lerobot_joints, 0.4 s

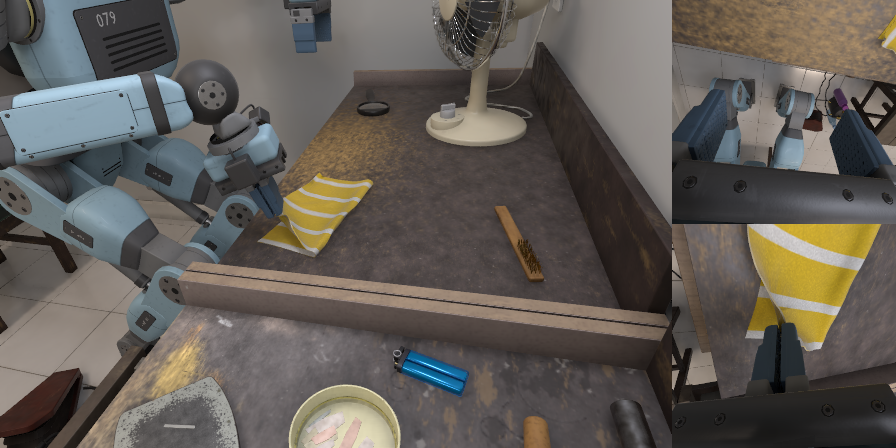R joints 61 64 -68 108 -111 73 -65, 592 -388 56, 30 9 -95, 91 28 32, 2. L joints 92 12 -84 90 92 -96 78, 563 -33 211, 0 0 -100, 0 -100 0, 94. Torso joints 163. Camera 835 -866 357, -25 80 -55, 96 25 -8
{"right_j1.pos": 60.9, "right_j2.pos": 64.2, "right_j3.pos": -68.1, "right_j4.pos": 108.1, "right_j5.pos": -110.8, "right_j6.pos": 72.7, "right_j7.pos": -64.6, "right_grip.pos": 2, "left_j1.pos": 92.4, "left_j2.pos": 12.0, "left_j3.pos": -84.1, "left_j4.pos": 90.2, "left_j5.pos": 92.5, "left_j6.pos": -96.4, "left_j7.pos": 78.5, "left_grip.pos": 100, "t1.pos": 163.4}

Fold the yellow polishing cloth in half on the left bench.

{"right_j1.pos": 59.2, "right_j2.pos": 64.4, "right_j3.pos": -68.5, "right_j4.pos": 107.3, "right_j5.pos": -112.2, "right_j6.pos": 69.7, "right_j7.pos": -65.0, "right_grip.pos": 0, "left_j1.pos": 92.4, "left_j2.pos": 12.0, "left_j3.pos": -84.1, "left_j4.pos": 90.2, "left_j5.pos": 92.4, "left_j6.pos": -96.4, "left_j7.pos": 78.5, "left_grip.pos": 100, "t1.pos": 163.4}
